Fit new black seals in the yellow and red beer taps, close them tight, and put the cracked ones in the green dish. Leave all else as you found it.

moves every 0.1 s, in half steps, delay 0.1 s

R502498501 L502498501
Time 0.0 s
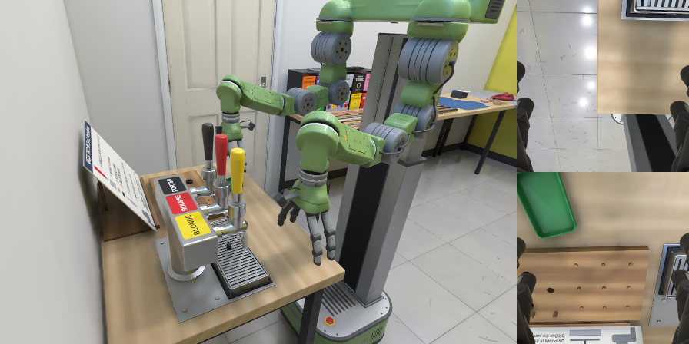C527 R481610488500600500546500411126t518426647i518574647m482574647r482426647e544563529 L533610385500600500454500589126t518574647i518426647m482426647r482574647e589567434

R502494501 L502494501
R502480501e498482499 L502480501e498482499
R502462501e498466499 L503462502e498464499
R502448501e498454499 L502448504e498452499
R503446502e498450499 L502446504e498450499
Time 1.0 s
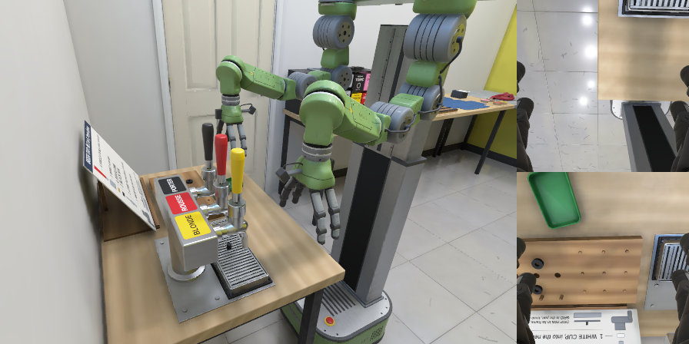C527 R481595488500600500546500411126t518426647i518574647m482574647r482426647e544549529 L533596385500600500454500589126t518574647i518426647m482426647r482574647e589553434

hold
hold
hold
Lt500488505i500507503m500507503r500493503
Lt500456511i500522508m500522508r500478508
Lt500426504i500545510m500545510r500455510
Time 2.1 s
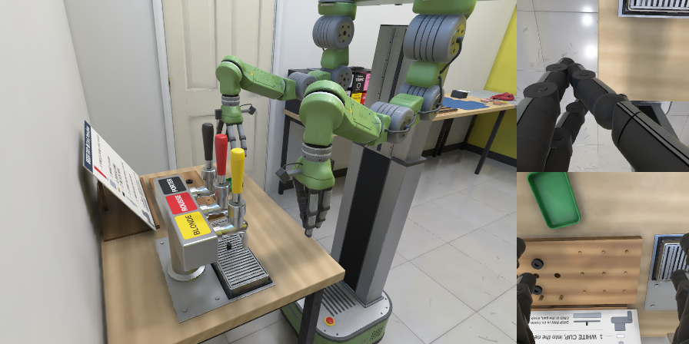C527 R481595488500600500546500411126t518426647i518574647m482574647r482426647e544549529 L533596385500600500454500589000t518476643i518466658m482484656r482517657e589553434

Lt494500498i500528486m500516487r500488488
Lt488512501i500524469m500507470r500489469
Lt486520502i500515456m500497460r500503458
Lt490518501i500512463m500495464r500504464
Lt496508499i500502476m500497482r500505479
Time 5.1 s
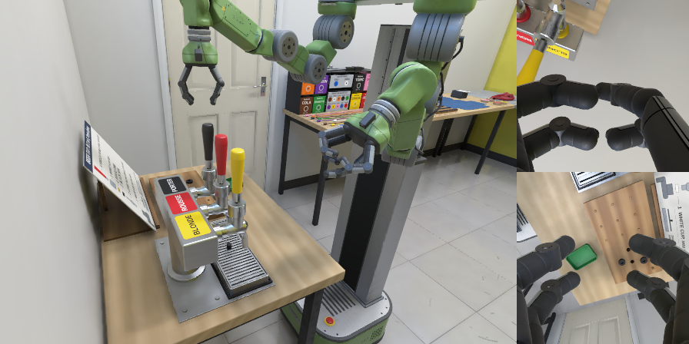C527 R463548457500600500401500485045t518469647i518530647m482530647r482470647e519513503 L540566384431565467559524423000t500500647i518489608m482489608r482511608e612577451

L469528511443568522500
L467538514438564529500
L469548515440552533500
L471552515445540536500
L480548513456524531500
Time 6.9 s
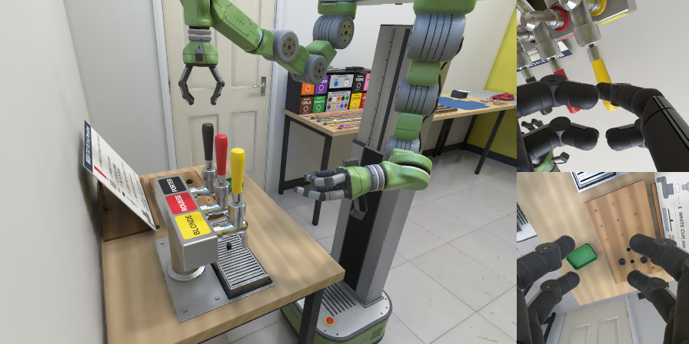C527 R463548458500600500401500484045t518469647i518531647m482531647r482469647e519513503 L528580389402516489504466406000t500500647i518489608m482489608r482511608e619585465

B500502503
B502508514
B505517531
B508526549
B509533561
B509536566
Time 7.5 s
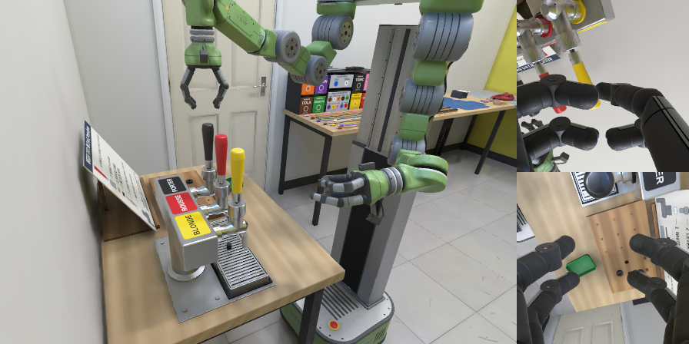C527 R468548442500600499403500477045t518469647i518531647m482531647r482469647e521513490 L538580379403516482512465407000t500500647i518489608m482489608r482511608e624585460

B509536564
B508530556
B506522541
B503511522
hold
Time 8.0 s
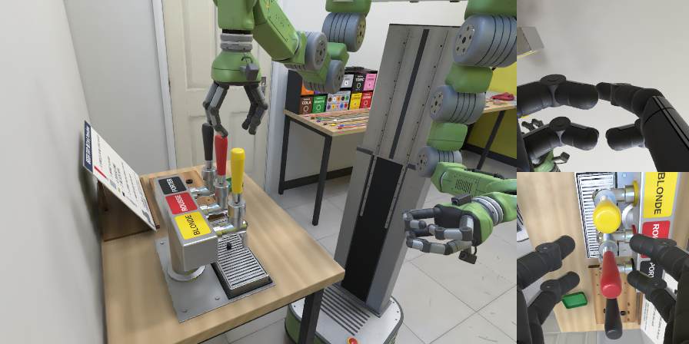C527 R492548394499600501410500457045t518469647i518531647m482531647r482469647e532513456 L574581347409516462531466411000t500500647i518489608m482489608r482511608e639585448

hold
hold
hold
hold
hold
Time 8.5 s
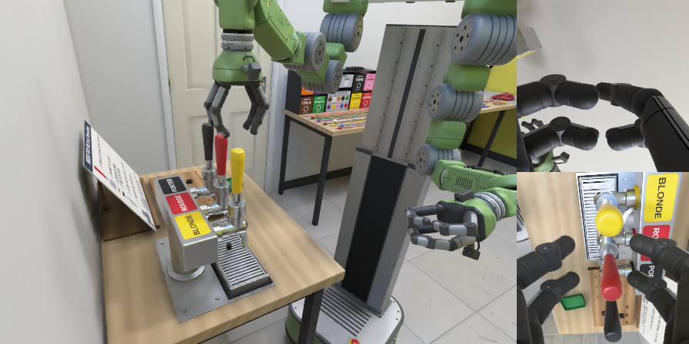C527 R491548395500600499410500456045t518469647i518531647m482531647r482469647e532513454 L574580349409516461531465412000t500500647i518489608m482489608r482511608e640585447

hold
hold
hold
hold
R498506504500516500500t500501500i500499500m500499500r500501500
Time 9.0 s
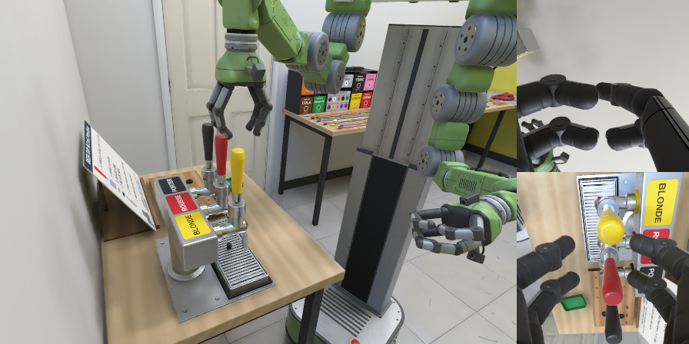C527 R493548394500600500410500456045t518469647i518531647m482531647r482469647e533513454 L575580347409516461532466412000t500500647i518489608m482489608r482511608e640585447

R498514501500536500500
R500520500500550500500
R501522502500554500500
R500528503500544500500
R498532504500528500500
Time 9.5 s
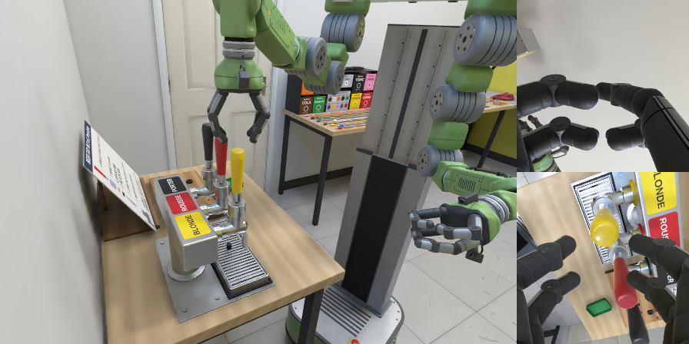C527 R492552394500600500401500486044t518470647i518530647m482530647r482470647e532517454 L575581347409516461532466412000t500500647i518489608m482489608r482511608e640585447

R498534504
R501536504t500503500i500497500m500497500r500503500
R501532504t500509500i500492500m500492500r500508500
R503522503t500512500i500488500m500488500r500512500
R503512503t500512500i500488500m500488500r500512500
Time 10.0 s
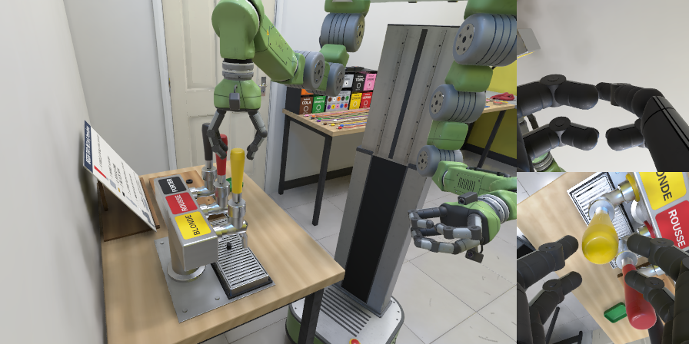C527 R492560394500600500400500498037t518474647i518527647m482527647r482473647e532525454 L575580347409516461532466412000t500500647i518489608m482489608r482511608e640585447

Rt500504498i500496498m500496498r500504498
Rt500517492i500476489m500479490r500521490
Rt500529484i500458475m500464477r500536477
Rt500535480i500453468m500462473r500538473
R498498504t500534480m500472480r500528480
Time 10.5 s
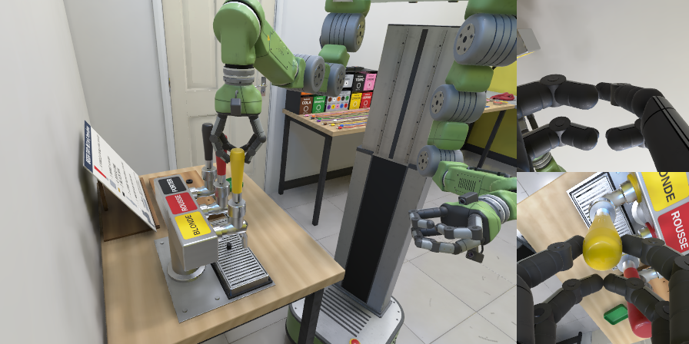C527 R492562394500600500400500498025t518480646i518520646m482505640r482495640e532527454 L575580347409516461532466412000t500500647i518489608m482489608r482511608e640585447

R494498502500476500500t500538479i500451467m500469479r500531479
R487498500500428500500t500537479
R482498497498392501500e493472498 Le499500496
R481498493498378501500
R485498489500376500500
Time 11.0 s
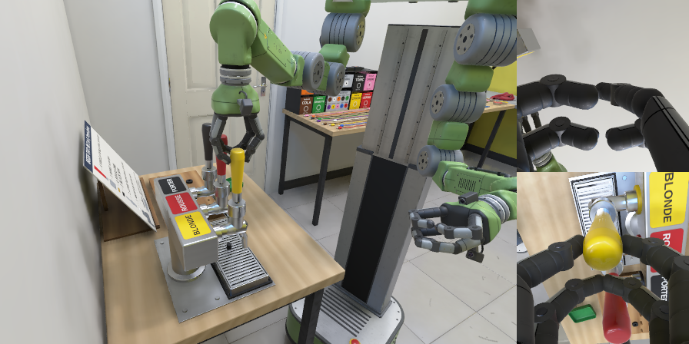C527 R490562393500600500415500447024t519480646i518520645m482505640r482495640e531522454 L575580347409516461532466412000t500500647i518489608m482489608r482511608e640585447

R488498486500376500500
R492498484498376501500
R497498484497376500500e497484490 L501498502
R500498484498378501500e496490485
R504498483500378500500e498494486
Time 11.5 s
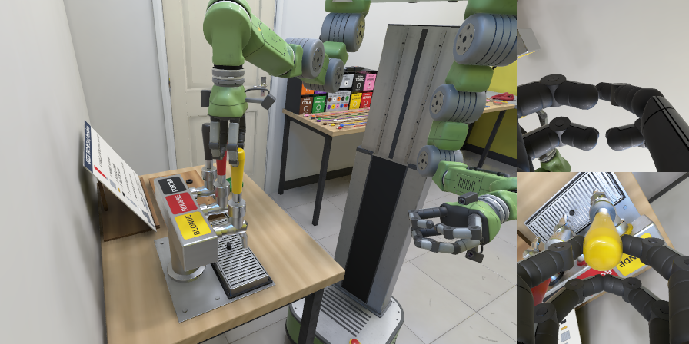C527 R488562389500600500498500400024t519481646i518520645m482505640r482495640e530517452 L575580347409516461532466412000t500500647i518489608m482489608r482511608e640585447

R510498487500378500500e503496487
R512498490500376500500e504500492
R515498493498376501500e506502495
R517498496498376501500e507500496
R518498500500378500500e510502499
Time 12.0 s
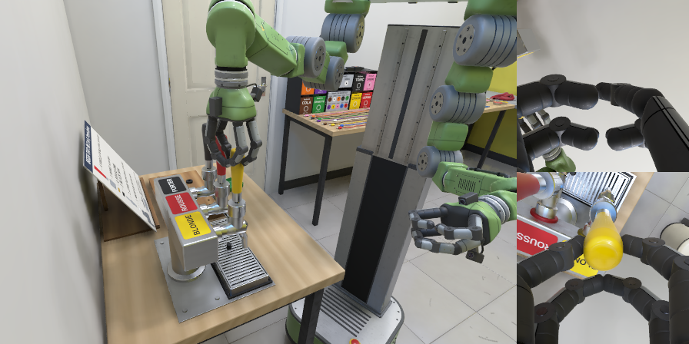C527 R490562385500600500588500452024t519481646i518521645m482505640r482495640e531516449 L575581347409516461532466412000t500500647i518489608m482489608r482511608e640585447

R518498503500378500500e508504501
R518498509500376500500e508508504
R516498513500376500500e508506506
R513498515500376500500e508506509
R511498519500376500500e505508509
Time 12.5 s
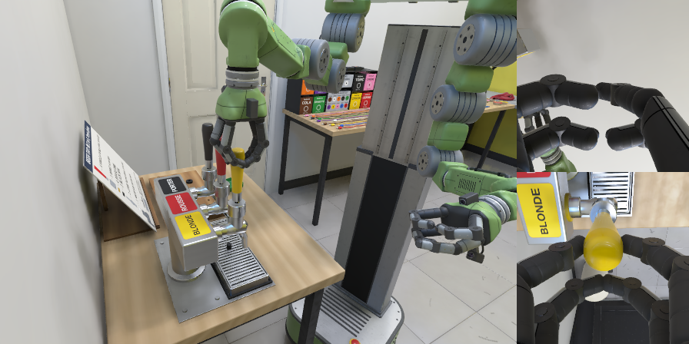C527 R495562386500600500576500564024t519481646i518521645m482505640r482495640e534518451 L575580347409516461532466412000t500500647i518489608m482489608r482511608e640585447

R507498520500376500500e505508512
R502498522500378500500e502508512
R498498523500378500500e499506511
R494498524500376500500e499504511
R490498522500376500500t500520492i500471487m500482490r500518490e496500511
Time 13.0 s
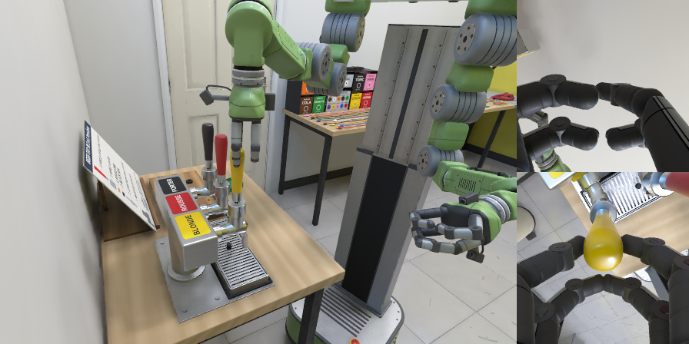C527 R497562389500600500489500599024t518481646i518521646m482505640r482495640e535520453 L575580347409516461532466412000t500500647i518489608m482489608r482511608e640585447

R485498520500376500500t500501500i500499500m500499500r500501500e495496509 Le500500500
Rt500499500i500501500m500501500r500499500
R498500501500518500500t500499500i500501500
R506500492500588500500t500500499i500502500m500501499r500499499
R508500488500614500500t500499499i500502500m500502500r500498500
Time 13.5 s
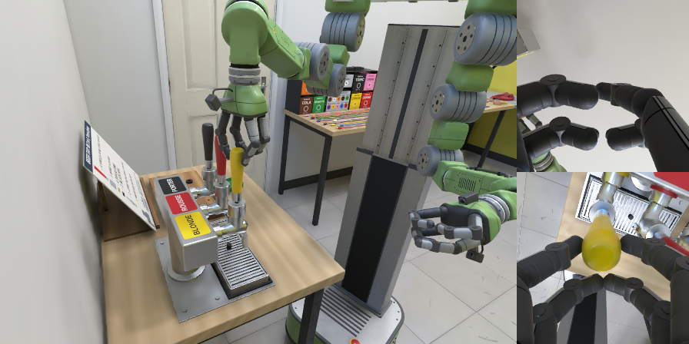C527 R495562392500600500429500571029t518477647i518522646m482507641r482493641e535520455 L575580347409516461532466412000t500500647i518489608m482489608r482511608e640585447

R507498486500616500500t500498499i500503500m500503500r500497500e496508483
R504498486500616500500i500502500m500502500r500498500e497498484
R501496486500616500500t500499500i500501500m500509502r500491502e496492485
R497498487500616500500t500500501m500512504r500488504e493492485
R493498488500616500500t500500501m500512504r500488504e493490488
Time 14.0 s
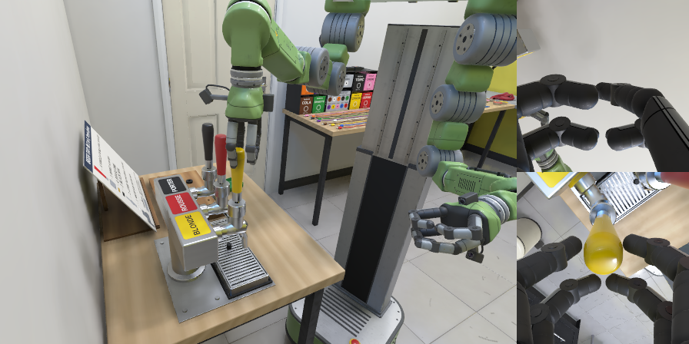C527 R496562388500600500523500597034t518475646i518525646m482511641r482489641e534522451 L575580347409516461532466412000t500500647i518489608m482489608r482511608e640585447

R489500491500616500500m500509503r500491503e491492489
R486498493498616501500m500505502e488498489 Le500500497
R486498496498616501500t500499500m500503501r500497501e488504489 Le500498497
R484498500500616500500e488502492
R484498503500614500500e486500493
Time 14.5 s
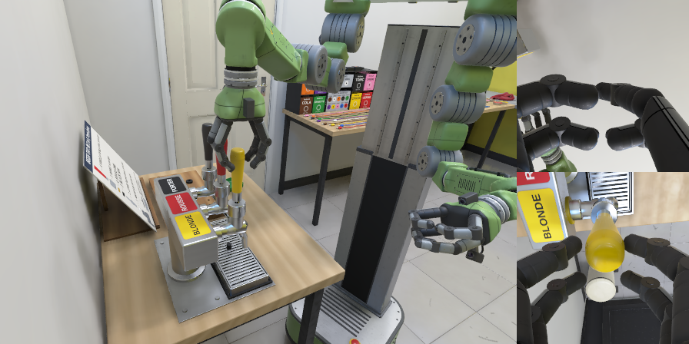C527 R493562385500600500595500530034t518475646i518525646m482524646r482476646e532521448 L575580347409516461532466412000t500500647i518489608m482489608r482511608e640585447

R484498506500616500500e486504496 Le500504497
R484498508500616500500e490502501
R485500513500616500500e491500505
R488498517500614500500e494500508
R493498519500616500500e496502508
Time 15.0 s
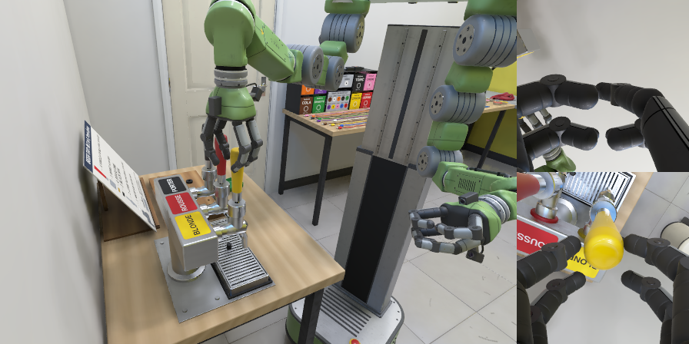C527 R489562386500600500575500434035t518474646i518525646m482525646r482475646e529521448 L575580347409516461532466412000t500500647i518489608m482489608r482511608e640585447

R495498519500616500500e496504508
R497498521500616500500e500502513 Le499500496
R501500520500614500500e504496515 Le499502496
R505498519500616500500e506498513
R508498519500616500500e506504510
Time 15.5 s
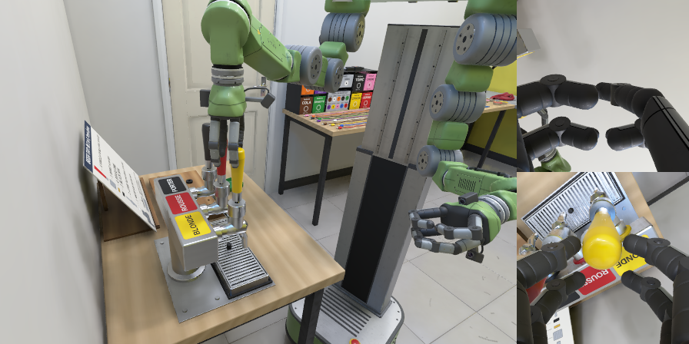C527 R487562390500600500482500402035t518474646i518525646m482525646r482475646e529521451 L575581347409516461532466412000t500500647i518489608m482489608r482511608e640585447

R513498518500616500500e505508509
R516500516500616500500e506514508
R517500512500616500500t500505500i500496500m500495500r500505500
R516500507500614500500t500511500i500490500m500490500r500510500
R514498504500590500500t500504499i500494499m500493499r500506499
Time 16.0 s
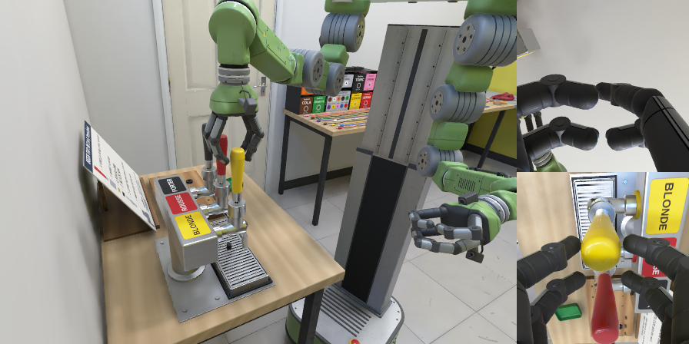C527 R490562393500600500406500465033t518475646i518524646m482524646r482476646e532525454 L575581347409516461532466412000t500500647i518489608m482489608r482511608e640585447

R507498505500546500500t500515494i500479492m500480492r500520492
R501498504500514500500t500528485i500462478m500465479r500535479
R500498503t500536479i500453468m500460471r500540471
Rm500470478r500530478
R494496502500474500500t501536481i500454470m500470480r500530480
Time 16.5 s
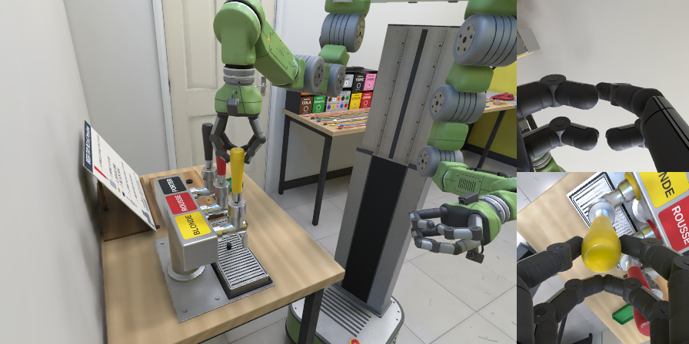C527 R492562394500600500400500506024t518479646i518519645m482505640r482495640e532527454 L575581347409516461532466412000t500500647i518489608m482489608r482511608e640585447

R488496502500430500500t501534482i500455472m500472482r500529482
R483494498500398500500i500456473m500473482r500528482
R482496494500386500500t500532483i500456474m500473482r500527482e492468496 Le502500499
R485496492497384500500i500457474e492464496 Le502500499
R488496489497384500500t500532484i500458475m500474483r500526483
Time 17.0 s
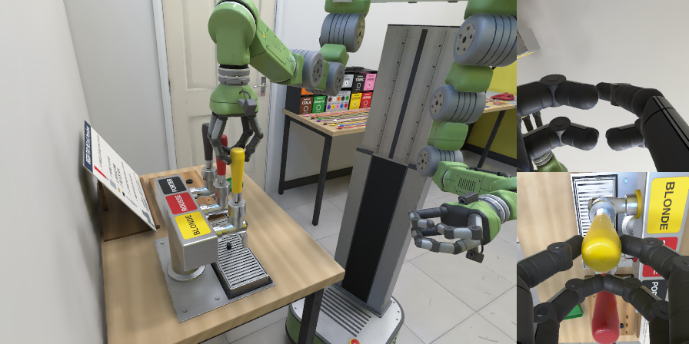C527 R490562393500600501415501447024t519480646i518519645m482505641r482495641e531523453 L575580347409516461532466412000t500500647i518489608m482489608r482511608e640585447

R491496486498384501500
R494494487500384500500e495478488
R498496486500384500500e494488487
R501496486500384500500e497494487
R505494488497384500500e498494488
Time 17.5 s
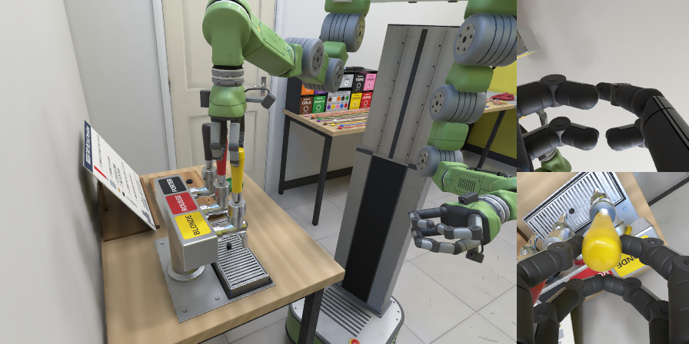C527 R488562388500600500512500401024t519480646i518520645m482505641r482495641e530517451 L575580347409516461532466412000t500500647i518489608m482489608r482511608e640585447

R508496488499384498500e501494489
R512496490500384500500e502496490
R514496491500384500500t499531485i501458476m500475484r500525484e506496492
R515496496500384500500e507496496
R516496500500384500500e507498499
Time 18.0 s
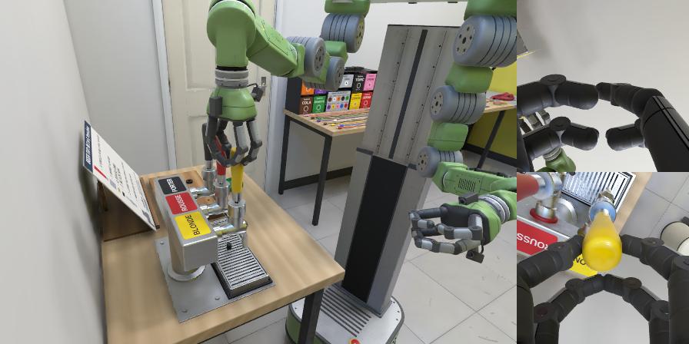C527 R490562385500600500587500451024t519480646i518520645m482505641r482495641e531516449 L575580347409516461532466412000t500500647i518489608m482489608r482511608e640586447

R517496502500384500500e508504501
R518496506500384500500e508504504
R516496510500384500500e508506506
R514496514500384500500e509506508
R511496517500384500500e508506509
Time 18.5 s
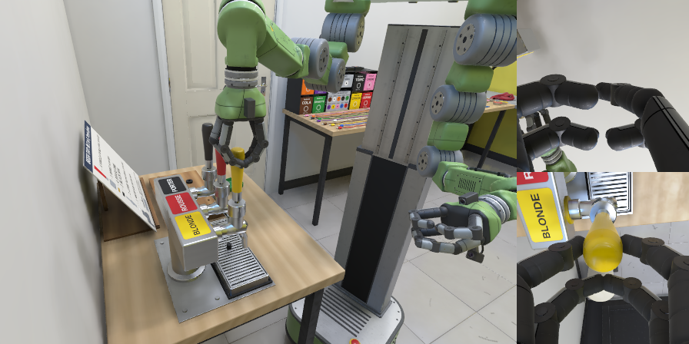C527 R494562385500600500587500549024t518481646i518520646m482505641r482495641e533517450 L575580347409516461532466412000t500500647i518489608m482489608r482511608e640585447

R510496518500384500500e506504510
R505496519500384500500e503504510
R502496522500384500500e502504512
R498496523498384501500e502504512
R494496521498384501500i501457475e499504511
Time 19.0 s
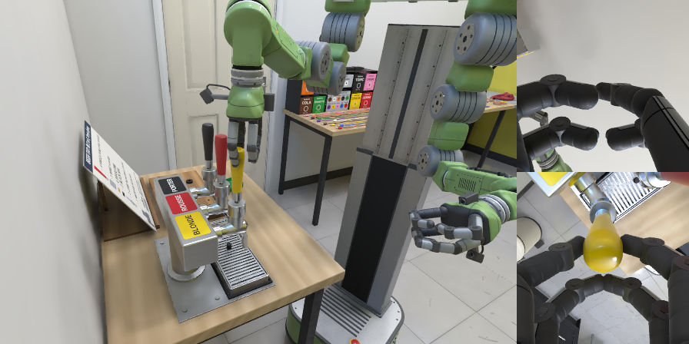C527 R497562389501600500503500600024t518480646i518520646m482505641r482495641e535519453 L575580347409516461532466412000t500500647i518489608m482489608r482511608e640585447

R491496520500384500500t500516494i500476490m500486493r500514493e495504507
R488496517500384500500t501500500i500499500m500499500r500501500
R491496510500432500500t500499500i500501500m500501500r500499500
R501498502500520500500t500499500i500501500
R509500492500588500500t500500499i500502500m500501499r500499499
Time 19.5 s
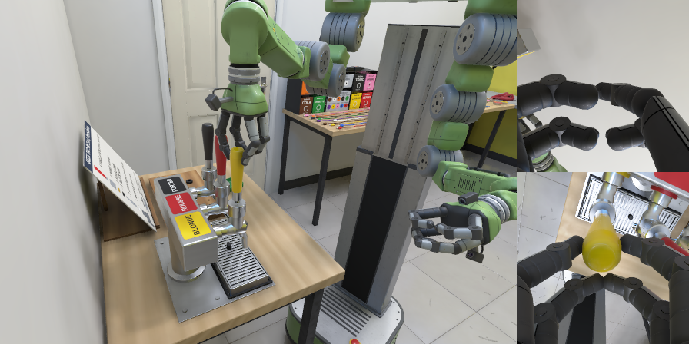C527 R495561393500600500424500565029t518477647i518522646m482507642r482493642e535519455 L575580347409516461532466412000t500500647i518489608m482489608r482511608e640585447

R511500488500614500500t500499499i500503500m500502500r500498500
R507498486500616500500t500496500i500505500m500511503r500489503e497512484
R504498486500616500500i500503500m500514504r500486504e497498484
R500498487500616500500t500499500i500501500m500513504r500487504e497492487
R497498487500616500500i500499500m500509502r500491502e494492487
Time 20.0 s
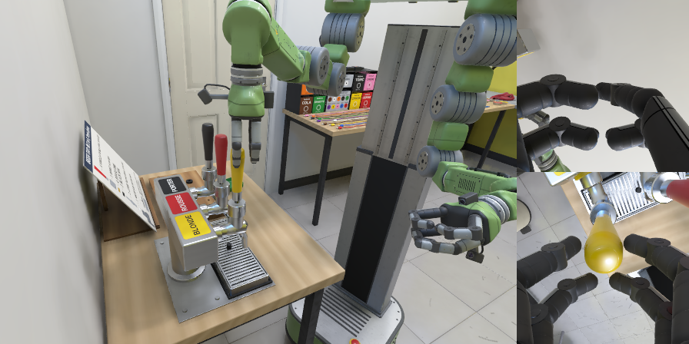C527 R496561389500600500502500600036t518474646i518526646m482516644r482485644e535522452 L575580347409516461532466412000t500500647i518489608m482489608r482511608e640585447

R493500488500616500500m500505501r500495501e492498484 Le500500497
R491498489500616500500r500497501e491498486
R488498492500616500500e491496489
R486498496500616500500e488498489 Le500502497
R483498498500616500500r500499500e487502490 Le500498497
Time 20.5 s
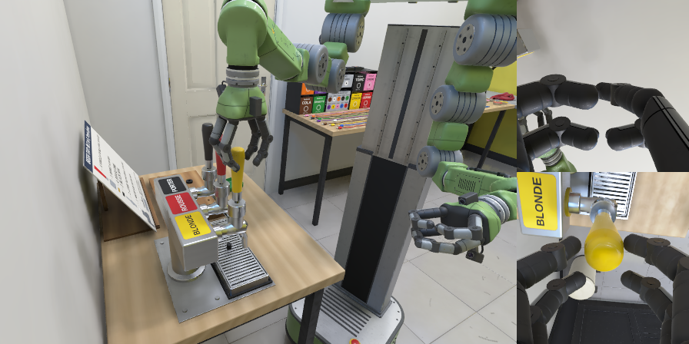C527 R494561385500600500587500550035t518474646i518525646m482525646r482475647e533520449 L575581347409516461532466412000t500500647i518489608m482489608r482511608e640585447

R481498503498616501500e488502495
R482500507500616500500e489502499
R485500510500616500500e490500501
R487498513500616500500e493500504
R490498516500614500500e494498505
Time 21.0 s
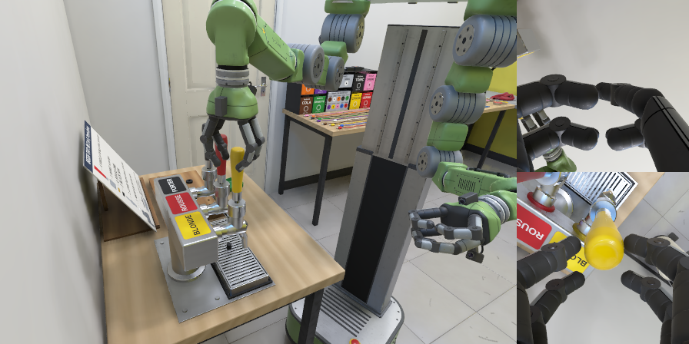C527 R490562385500600500587500451035t518474646i518525646m482525646r482474647e530520448 L575581347409516461532466412000t500500647i518489608m482489608r482511608e640586447

R491498518500614500500e495502507
R494498521500616500500e495504507
R497498521500616500500e498504510
R499498521500616500500e503498513 Le500498497
R505500522500616500500e505500512
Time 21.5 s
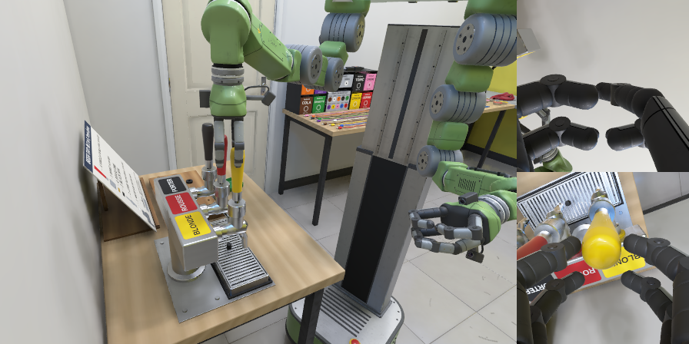C527 R487561389500600500504500400035t518474646i518525646m482525646r482474647e529521450 L575580347409516461532466412000t500500647i518489608m482489608r482511608e640585447

R509500521500616500500e506506510
R511498517500616500500e508504509 Le500500497
R514498514500614500500e508508506
R517498512500614500500t500505500i500495500m500496500r500506500
R518498509500616500500t500510500i500489500m500490500r500511500
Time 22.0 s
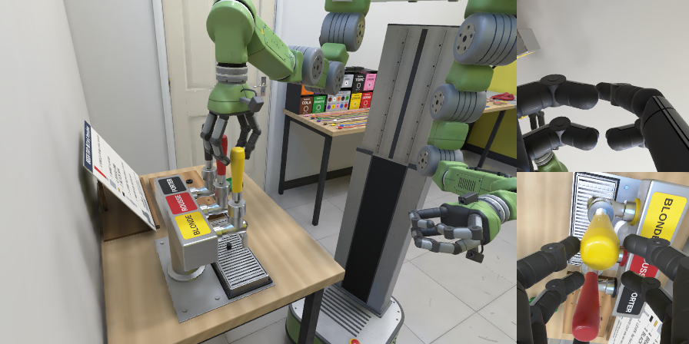C527 R489561393500600500416500445035t518474646i518525646m482525646r482474647e531522454 L575580347409516461532466412000t500500647i518489608m482489608r482511608e640585447

R514498504500592500500t500503499i500495499m500495499r500506498
R508500504500548500500t501512495i500483493m500484494r500517493
Rt501523489i500468483m500471485r500529484
Rt500529486i500461477m500466480r500533480
Rt500528486m500477486r500522486
